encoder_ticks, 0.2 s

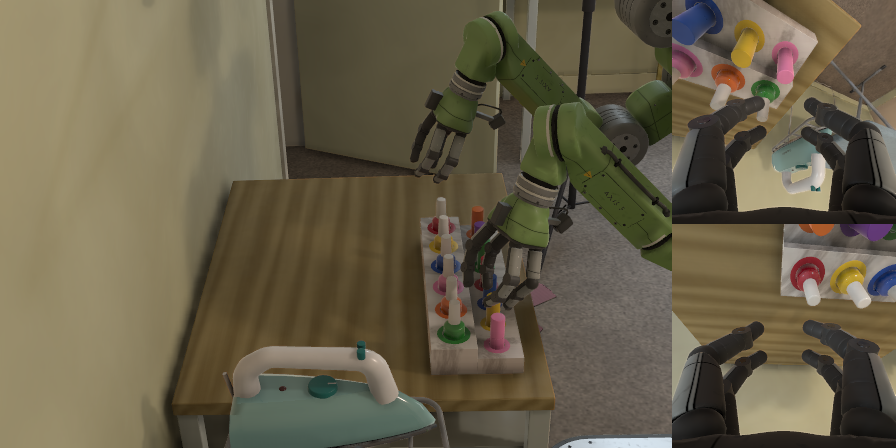R joints -7 -33 77 95 119 149 30, 464 -152 159, 42 5 -90, -10 100 0, 40, tips 18 -28 147, 18 28 146, -18 28 147, -18 -28 147. L joints -11 -50 75 110 102 150 55, 390 205 139, 38 19 -90, -43 90 0, 40, tips 18 28 146, 18 -28 146, -18 -28 147, -18 28 146. Torso joints 654. Base. Camera 530 1343 946, 6 -85 -52, -100 -4 -5
1968,1668,2921,3128,3399,3741,2393,40,18,-28,147,18,28,146,-18,28,147,-18,-28,147,1927,1483,2899,3302,3206,3757,2671,40,18,28,146,18,-28,146,-18,-28,147,-18,28,146,654,0,0,2048

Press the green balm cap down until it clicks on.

2047,1712,2919,3073,3438,3703,2400,40,18,-28,147,18,28,147,-18,28,147,-18,-28,147,1927,1491,2886,3307,3203,3760,2669,40,18,28,146,18,-28,146,-18,-28,147,-18,28,146,656,0,0,2048
